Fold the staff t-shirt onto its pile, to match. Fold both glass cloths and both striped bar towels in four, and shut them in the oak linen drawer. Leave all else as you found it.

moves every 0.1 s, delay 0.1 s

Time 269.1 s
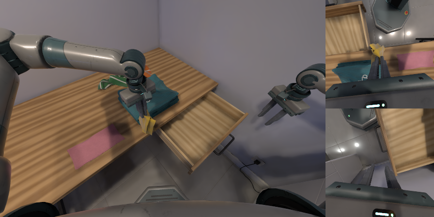C552 R626636337499600500479500598040e663556260 L482625338499600499423499437007e399543334 E497552

L553506507e552503518
L551507509e551507515
L549506512
L546508514
L544509517
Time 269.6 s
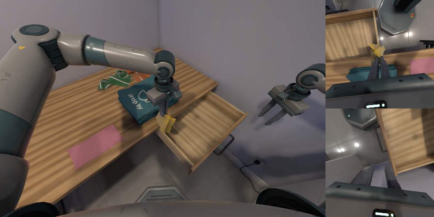C552 R626636337499600500479500598040e663556260 L505628343499600499423499437007e421545340 E497552

L542510521
L542513524
L544517527
L545522529e553518500
L544526530
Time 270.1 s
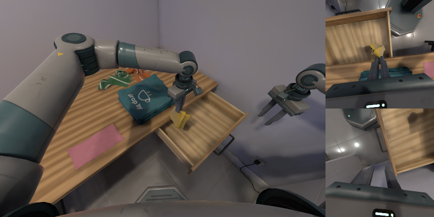C552 R626635337499600500479500598040e663556260 L525635353499600499423499437007e442552341 E497552

L542530529
L537533526
L531536521
L521538515
L513539509
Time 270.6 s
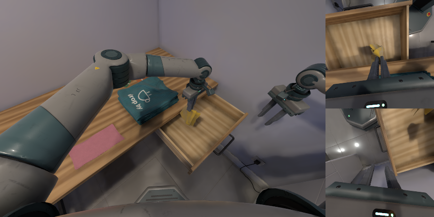C552 R626636337499600500479500598040e662556260 L541650364500600498423499437007e462564338 E497552

L506541504e517527491
L501541500e512526492
L499535499e510521493
L499526499
L499514499
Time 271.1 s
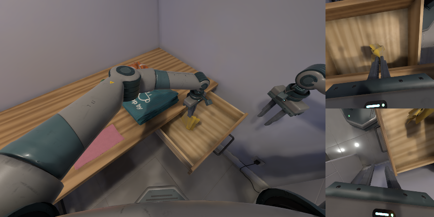C552 R626636337499600500479500598040e662556260 L543667365500600499423499437007e467574335 E497552

hold
hold
L499499499
hold
hold
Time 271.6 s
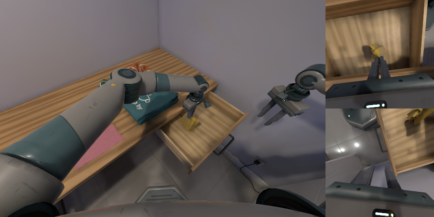C552 R626636337499600500479500598040e662556260 L543669365500600500423500437007e467575334 E497552

L498501498
L496503497
L494508495
L492511493
L491514492
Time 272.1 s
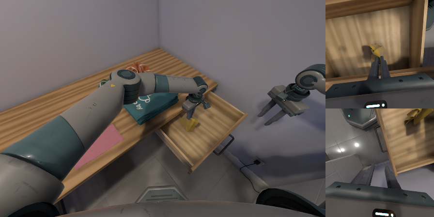C552 R626636337499600500479500598040e662556260 L541672364500600500423500437007e466577334 E497552

L490514491
L489515490501500498500
L489514490502500497500
L488514490503500496500
L488514489504500496500
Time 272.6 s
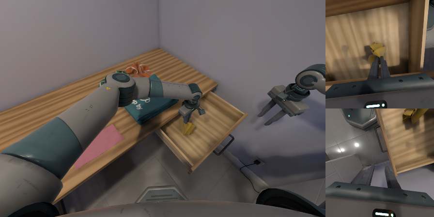C552 R626636337499600500479500598040e662556260 L537678360503600502423503437007e459581335 E497552

L487515489504500495500e478506502
L488514489504500495500
L488513489504500495500
L487513489503500495500
L487513489503500495500
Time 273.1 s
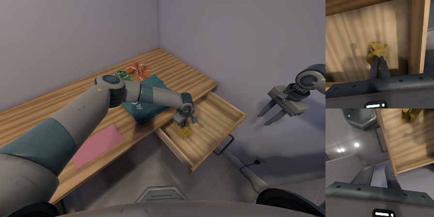C552 R626636337499600500479500598040e663556260 L532685356510599508423513437007e448583336 E497552

L487513489504500495500
L487513489504500495500
L487513488504500495500
L487513488504500495500
L487512488505500495500
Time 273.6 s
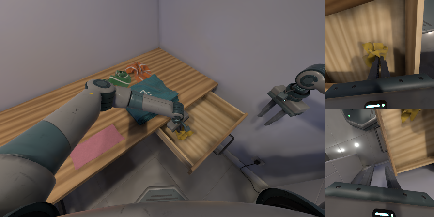C552 R626636337499600500479500598040e663556260 L526691351518597514425522438007e438588335 E497552

L486512489505500494500
L486512489505500494500
L487512489504500495500
L489510489504500495500
L491508491
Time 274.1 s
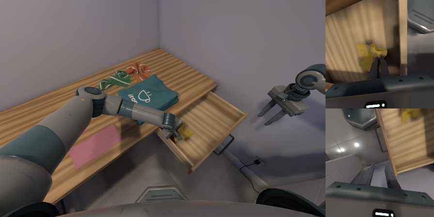C552 R626636337499600500479500598040e663556260 L521697347525595521427533440007e428594332 E497552

L493505494502500497500
L496502496
hold
hold
L499499499
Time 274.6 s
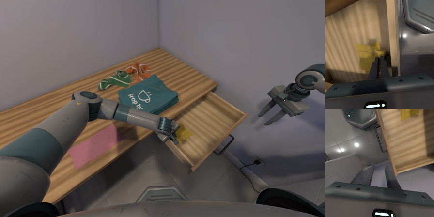C552 R626636337499600500479500598040e663556260 L519698346528593522428535440007e424597330 E497552

hold
L500498500
L503494501499500502500
L507487503497500504500
L513477506494500507500
L517468507492500510500
L516458505491501511500
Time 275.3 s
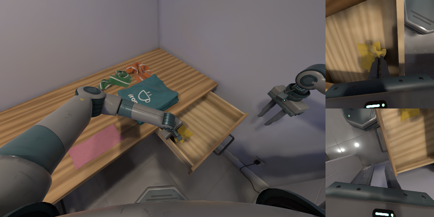C552 R626636337499600500479500598040e663556260 L523692348521596517426527439007e433590334 E497552

L511452501491501511500e533458515
L505448498493500509500
L502445497494500507500
L500444497494500507500
L500444498494500507500
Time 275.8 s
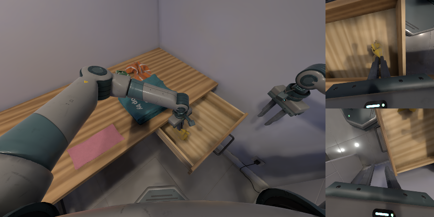C552 R626636337499600500479500598040e663556260 L526669348507600506423509437007e441572339 E497552

L501446498494500506500
L500447498495500505500e510466504
L495448497497500504500
L489447495
L482447492
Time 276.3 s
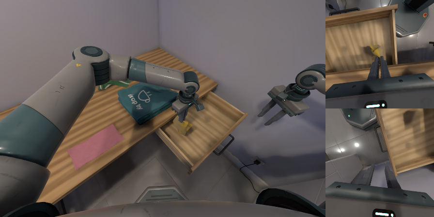C552 R626636337499600500479500598040e662556260 L525646347500600500422500437007e443556341 E497552

L475446490
L469447488e468466499
L464450487e465466497
L460455486e460467494
L458461486
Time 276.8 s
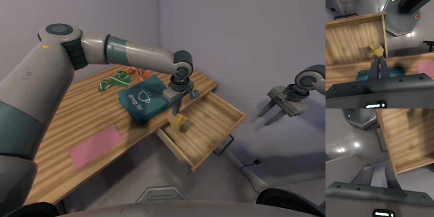C552 R626636337499600500479500598040e663556260 L512624342500600500422500437007e428541341 E497552

L458470487
L458478488
L457487491499498500500
L455492493499497500500
L452495496499496500500
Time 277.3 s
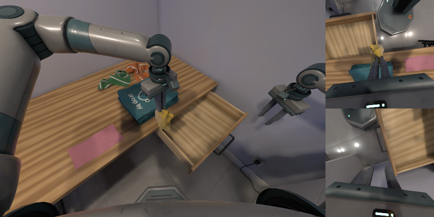C552 R626635337499600500479499598040e663556260 L493613338500600500424500435007e409534336 E497552

L448496499500496501500e453497483
L445496501500495501500e452498480
L443496502500495501500e449497476
L442497503500496500500
L441497503500496500500
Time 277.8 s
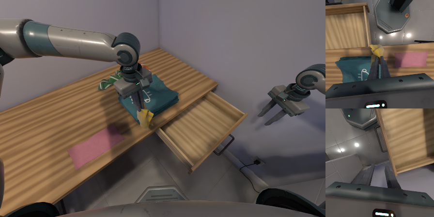C552 R626636337499600500479500598040e663556260 L470612339500600500428500430007e386534326 E497552

L442498502500496500500
L443498500499496501500
L444499497499496501500e458503466
L445500496500495501500e459504464
L445502495500495500500e460504461
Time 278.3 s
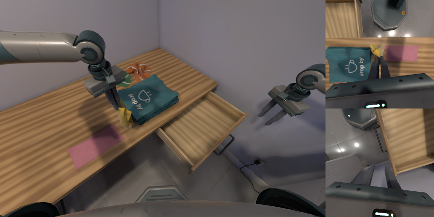C552 R626636337499600500479500598040e663556260 L445612340500600500433500426007e365536311 E497552

L445503495500496500500
L444504495500496501500
R499499499 L444505495500496501500
L444506495500496501500
L445507494500496500500
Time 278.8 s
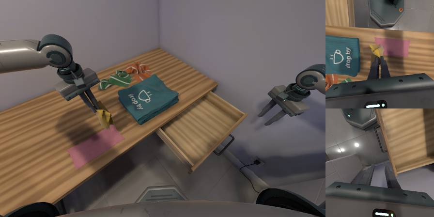C552 R626636337499600500479500598040e663556260 L421614339500600499438500422007e349540293 E497552

L445507492500496500500
L446507490500496500500e478508458
L447507487500496501500e479506456
L449507485501496501500e483506458
L451507481500496501500
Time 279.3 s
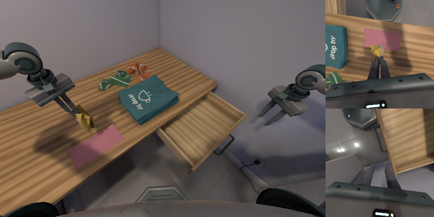C552 R626636337499600500479500598040e663556260 L397618335500600500443500418007e339544273 E497552

L453505479500496501500
L455505475500495500500
L456504473500495500500
L457503471500495500500
L458503470500496501500
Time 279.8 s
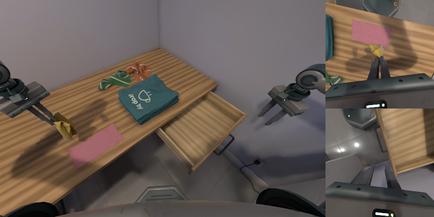C552 R626636337499600500479500598040e664556261 L377620325501600500449500414007e333548252 E497552

L458503470500496501500
L457503469500496501500
L457503469500495500500
L457503468500495500500
L456502467500495500500
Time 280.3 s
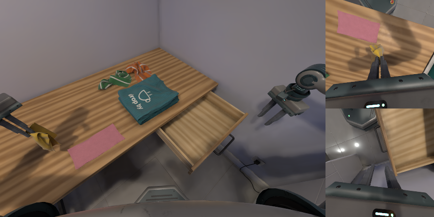C552 R626636337499600500479500598040e664556261 L358622312501600500455500411007e331552231 E497552

L456502467500495501500e505510460
L459502467500496501500
L463502470500496501500
L470502476
L478501482500498500500
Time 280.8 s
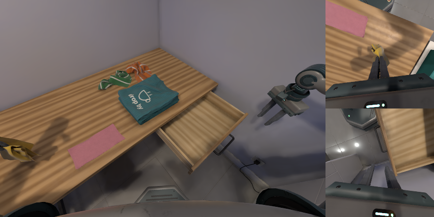C551 R626636337499600500479500598040e664556261 L340623299500600500461500408003e334556214 E497552

L488500490
hold
L499499499499499501500
hold
hold
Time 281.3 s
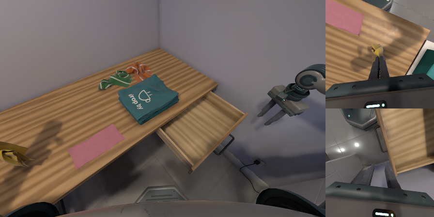C551 R626636337499600500479500598040e663556261 L337624297500600499462499408003e334556212 E497552

hold
hold
hold
L501499499
hold
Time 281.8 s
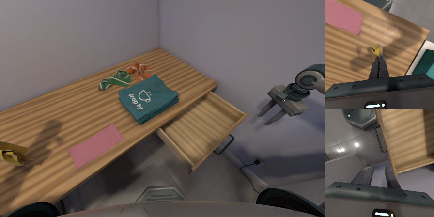C551 R626636337499600500479500598040e664556261 L337623297500600499462499407003e334556212 E497552

hold
hold
hold
E510498
E535494
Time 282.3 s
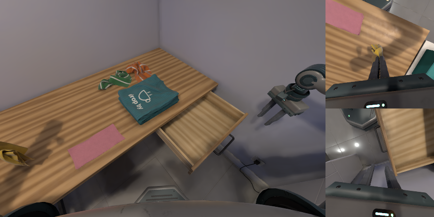C551 R627636336499600500480500598040e664556260 L337623298500600499461499408003e334556213 E498552

E569488
E601482
E625477
E636475
E632476
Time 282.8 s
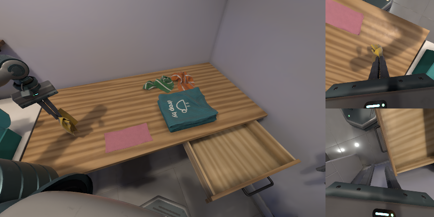C546 R662637258499600501531500595040e656558173 L391625368499600499421499439003e346558296 E527546

L500499499 E613480
E581485
E546492
hold
hold
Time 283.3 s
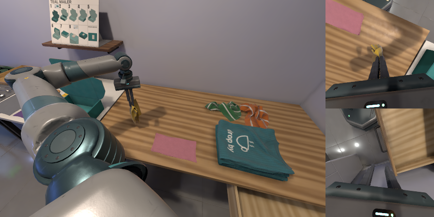C542 R658639187500600501567500574040e618559113 L457627399499600500403499477003e386559353 E552542

hold
hold
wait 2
L508499498500502499500
L517499497500504499500
L531499495500507500500
